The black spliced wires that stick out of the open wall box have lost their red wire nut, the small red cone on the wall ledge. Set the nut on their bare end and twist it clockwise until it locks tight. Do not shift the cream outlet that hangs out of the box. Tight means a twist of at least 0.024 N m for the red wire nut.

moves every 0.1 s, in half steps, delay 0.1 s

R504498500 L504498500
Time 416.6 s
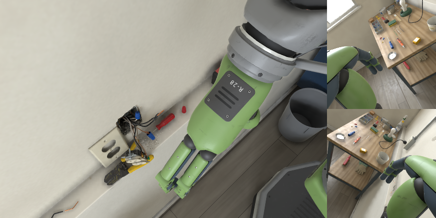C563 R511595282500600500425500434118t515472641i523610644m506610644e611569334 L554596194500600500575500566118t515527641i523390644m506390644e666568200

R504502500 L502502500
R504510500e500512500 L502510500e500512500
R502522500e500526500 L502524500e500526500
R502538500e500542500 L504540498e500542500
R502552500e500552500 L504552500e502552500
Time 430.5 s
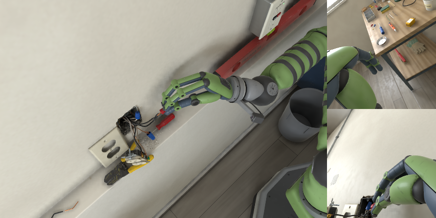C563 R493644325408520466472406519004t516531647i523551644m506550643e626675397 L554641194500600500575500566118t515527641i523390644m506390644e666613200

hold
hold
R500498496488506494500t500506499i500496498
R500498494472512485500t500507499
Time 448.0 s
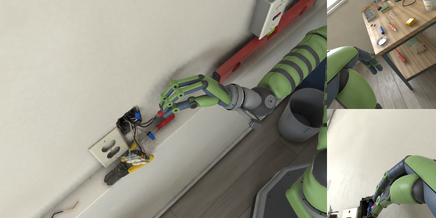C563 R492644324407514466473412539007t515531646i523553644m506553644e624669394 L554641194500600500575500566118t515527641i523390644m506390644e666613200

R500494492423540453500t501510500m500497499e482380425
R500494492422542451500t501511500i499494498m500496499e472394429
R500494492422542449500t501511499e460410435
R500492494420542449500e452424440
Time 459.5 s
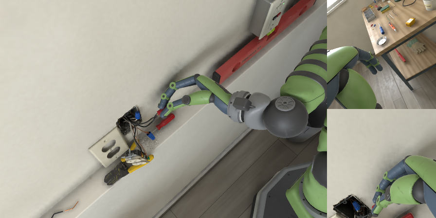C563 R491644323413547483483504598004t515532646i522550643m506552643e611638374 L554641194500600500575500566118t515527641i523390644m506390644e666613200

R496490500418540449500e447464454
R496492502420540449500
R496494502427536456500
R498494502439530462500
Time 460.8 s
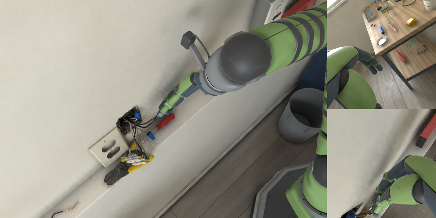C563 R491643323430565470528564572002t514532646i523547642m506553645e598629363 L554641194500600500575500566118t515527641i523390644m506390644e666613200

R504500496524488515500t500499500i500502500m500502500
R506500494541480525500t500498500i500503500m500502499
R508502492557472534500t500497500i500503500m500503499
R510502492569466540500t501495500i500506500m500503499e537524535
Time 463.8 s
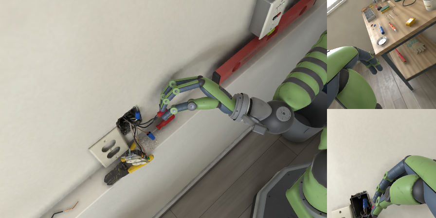C563 R492644323406525477466441574006t515530646i522550643m506553644e622648383 L554641194500600500575500566118t515527641i523390644m506390644e666613200

R500492494425538454500e450440450
R498492494425538454500e448446452
R498492496425538454500i500497499e447452454
R498492496425538454500t503510500m499495498
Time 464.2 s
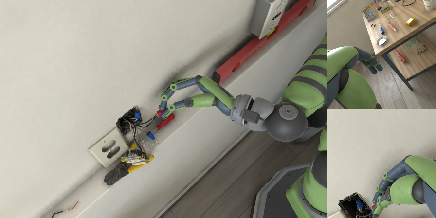C563 R491644323410540483475484595004t513532646i522548642m507553644e615639375 L554641194500600500575500566118t515527641i523390644m506390644e666613200

R498492498425538454500
R498492500425536454500t503510499i499497499m500493497
R496494502425536454500
R496494502425536456500
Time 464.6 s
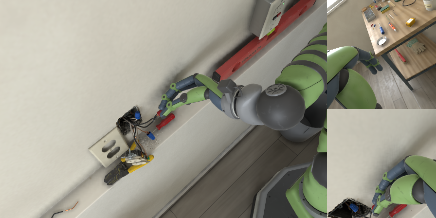C563 R491643323419555481497528596002t514533646i523547642m506553644e607632368 L554641194500600500575500566118t515527641i523390644m506390644e666613200

R496494502433534460500t503508500i499498500m499494498
R498494502445528466500t504506500i500499500
R500496500465518479500t504504500i500501500
Rt503503500i500502501m500494497
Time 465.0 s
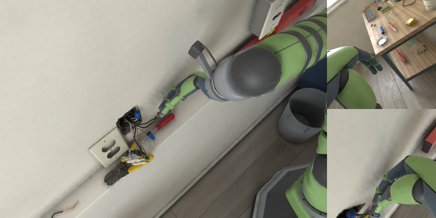C563 R491643323428564473523559577002t514533646i522546642m506554645e601628362 L554641194500600500575500566118t515527641i523390644m506390644e666613200

R502498498t501502500i500503501
hold
Rt500502500
Rt500504500i500498499m500492496
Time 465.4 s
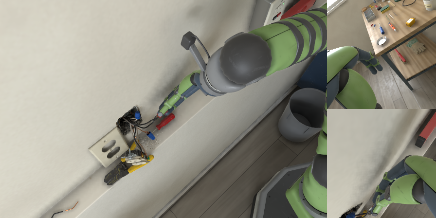C563 R491643323430565471529563572004t516532646i523549643m506554645e599627361 L554641194500600500575500566118t515527641i523390644m506390644e666613200

Rt500502500i500499500m500496498
R502498500502498502500t500501500i500500501m500501500e496504506
R502498498508496504500t500499500i500502500
R502498498516492509500t500498500i500503500m500502500
R504500496527486517500t500497501i500503500m500502500
R504500494543480525500t500497500i500503500m500503500
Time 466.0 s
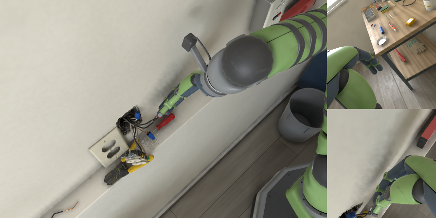C563 R491643323429565471527562574006t516531646i523550643m506555645e599628362 L554641194500600500575500566118t515527641i523390644m506390644e666613200

R506502492555474534500t500495500i500504500m500502499
R506502492561470536500m500500499
R508502492559470536500t499497500i500503500m500499499
R508502494551474532500e529522529
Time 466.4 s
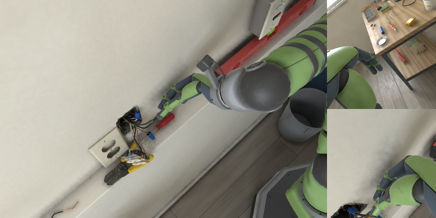C563 R491644323423560478508543590014t516527646i523555643m506558644e604630365 L554641194500600500575500566118t515527641i523390644m506390644e666613200

R506500496539480523500t499499500
R504498496524488515500
R504498498
hold
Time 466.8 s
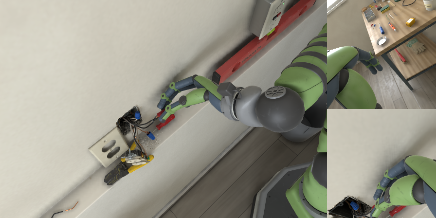C563 R491644322417553482492520598016t515526646i523556643m506557644e608633369 L554641194500600500575500566118t515527641i523390644m506390644e666613200

hold
hold
R502500500t500505500i500496501m500494500
R502500500496500498500
R502500500488504494500i500496500m500494499
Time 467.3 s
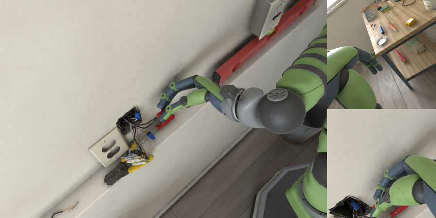C563 R491644322417552482491518598014t515526646i523556644m506556644e608633369 L554641194500600500575500566118t515527641i523390644m506390644e666613200

R500496500478510487500t500504499i500494499m500500499
R498494500463518479500t500499500
R498492502451526470500i500495500
R498492504441530464500i500495500
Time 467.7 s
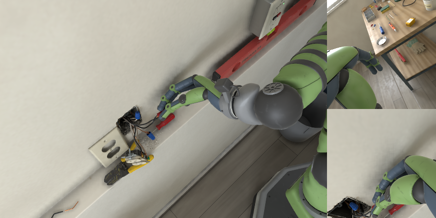C563 R491644322419555481496528596006t515530646i523549644m506554644e607632368 L554641194500600500575500566118t515527641i523390644m506390644e666613200

R498492502439532462500t500506500i499499499m500498499
R498494502443528466500t501512499i499497497m500496498
R500494502453522472500t501516499i498495496m500495498
R500496502471514481500
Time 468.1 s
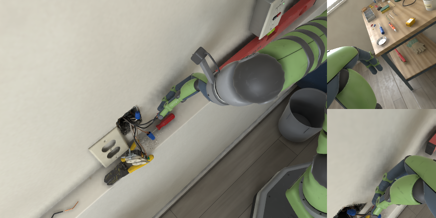C563 R490644323427563474519555581005t514531646i523547643m506554644e601628363 L554641194500600500575500566118t515527641i523390644m506390644e666613200

R502496500484508489500i499494498m499493497
Ri499496499
Rm500492496
hold
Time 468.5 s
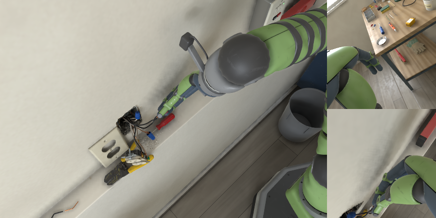C563 R490643323430565470529564571002t514533646i522544642m506555644e599627361 L554641194500600500575500566118t515527641i523390644m506390644e666613200

hold
Rt501506500i500498499m499496498
R504498500t500501500i500499500m499500500
Rt500499500i500501500m500501500
Rt500498500i500502500m500501500
Ri500503500m500502500
Rt500497500i500504500m500503499
Rt500491500i501514501m500507499
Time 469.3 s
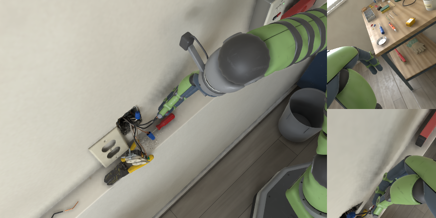C563 R490643323430565470529564571006t514530646i522546642m506557645e599627361 L554641194500600500575500566118t515527641i523390644m506390644e666613200

Rt501486500i501522501m500512499
Rt501482500i500523501m500515500
Rt501485500m500511500
Ri500506500m500504500
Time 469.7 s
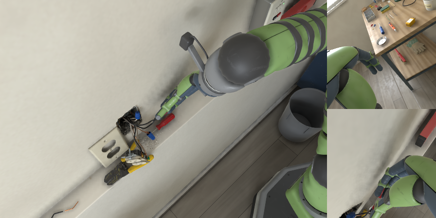C563 R490644323430565470529564571036t515517647i523568643m506569644e599627361 L554641194500600500575500566118t515527641i523390644m506390644e666613200

hold
R506496500
R512494504
R520490509
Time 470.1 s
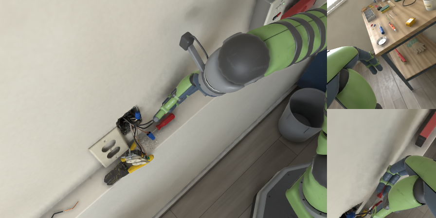C563 R490643323430565470529564571050t515508646i523574643m506574644e599627361 L554641194500600500575500566118t515527641i523390644m506390644e666613200

R530486511i500500501e509512520
R540480511
R552476512
R564474508
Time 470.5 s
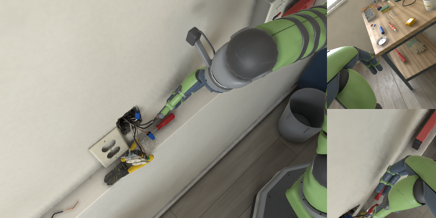C563 R494642324430565470529564571050t515508646i523574644m506574644e601629363 L554641194500600500575500566118t515527641i523390644m506390644e666613200

R576472501
R582470491e540510515
R587470479e548502502
R585470471e554494490
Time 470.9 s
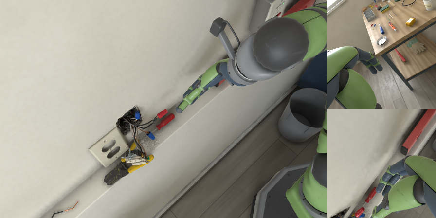C563 R505638325430565470529564571050t515508646i523574644m506574644e605631367 L554641194500600500575500566118t515527641i523390644m506390644e666613200

R583472461e557488482
R575476460e545490485
R563482464e530494491
R545486473
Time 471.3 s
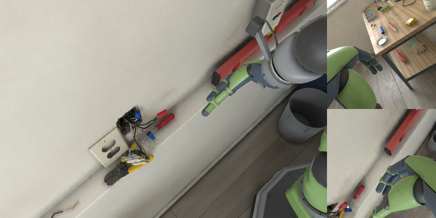C563 R518634320430565471529564571050t515508646i523574644m506574644e614630365 L554641194500600500575500566118t515527641i523390644m506390644e666613200

hold
hold
R504498496
hold
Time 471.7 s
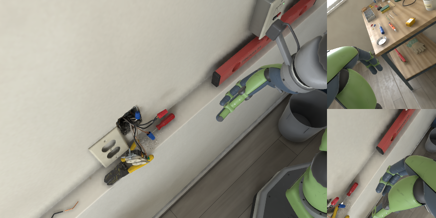C563 R523632317430565470530564571050t515508646i523574644m506574644e616630364 L554641194500600500575500566118t515527641i523390644m506390644e666613200

hold
hold
hold
hold
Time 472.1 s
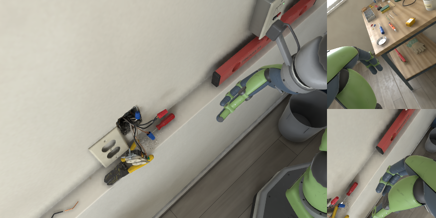C563 R523632317430565470529564571050t515508646i523574644m506574644e616630364 L554641194500600500575500566118t515527641i523390644m506390644e666613200

hold
hold
hold
hold
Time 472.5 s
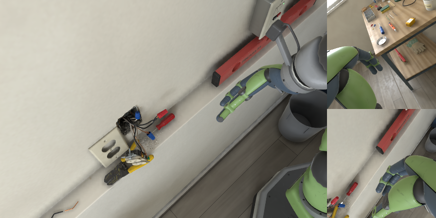C563 R523632317430565470529564571050t515508646i523574644m506574644e616630364 L554641194500600500575500566118t515527641i523390644m506390644e666613200

done
